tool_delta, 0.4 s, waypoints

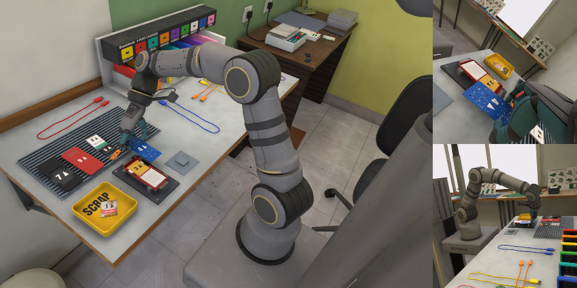R -159 546 568, 10 99 -6, -56 0 -83, 24, tips 13 13 91, 14 63 92, 5 37 53. Base. Camera 586, 7 67 74, 99 -11 0

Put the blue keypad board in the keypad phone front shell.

R553544509499503501485t500506498i501492498m500500500 B500500500
